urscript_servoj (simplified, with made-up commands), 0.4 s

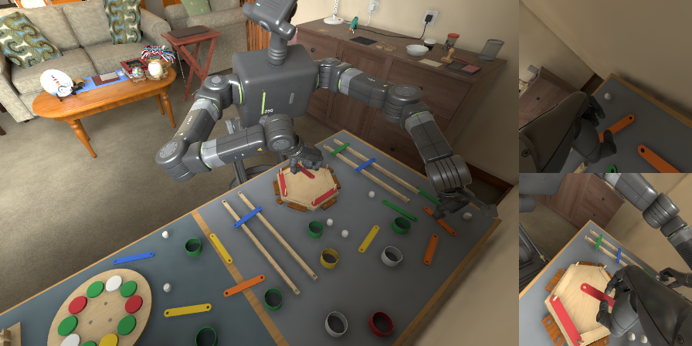R joints 95 35 -64 108 106 -79 -30, 444 -40 84, 0 0 -100, -20 98 0, 4, tips 18 33 106, 18 60 108, 7 44 64, -10 42 57, -21 41 52. L joints 109 17 -96 43 63 -105 114, 700 293 33, 0 0 -100, 5 -100 0, 14, tips 18 -27 106, 17 -67 108, 6 -44 74, -10 -40 66, -21 -39 59. Torso joints 118. Base. Camera 940 -333 637, -68 20 -70, 31 95 -3
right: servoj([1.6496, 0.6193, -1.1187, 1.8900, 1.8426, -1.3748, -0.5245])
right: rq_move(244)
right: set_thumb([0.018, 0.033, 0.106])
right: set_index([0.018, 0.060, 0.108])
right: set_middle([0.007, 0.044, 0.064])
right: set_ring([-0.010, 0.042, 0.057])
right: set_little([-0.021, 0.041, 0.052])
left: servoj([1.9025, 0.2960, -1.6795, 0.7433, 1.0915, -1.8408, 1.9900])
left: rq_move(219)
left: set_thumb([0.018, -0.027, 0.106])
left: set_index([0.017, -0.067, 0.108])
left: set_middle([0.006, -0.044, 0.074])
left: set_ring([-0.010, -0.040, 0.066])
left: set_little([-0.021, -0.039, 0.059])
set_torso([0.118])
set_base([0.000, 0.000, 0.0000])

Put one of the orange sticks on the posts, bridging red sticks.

right: servoj([1.6602, 0.4464, -1.1252, 1.8372, 1.9264, -1.4734, -0.7035])
right: rq_move(255)
right: set_thumb([0.018, 0.036, 0.105])
right: set_index([0.018, 0.056, 0.106])
right: set_middle([0.007, 0.044, 0.065])
right: set_little([-0.021, 0.040, 0.053])
left: rq_move(218)
left: set_thumb([0.018, -0.027, 0.107])
left: set_little([-0.022, -0.039, 0.059])
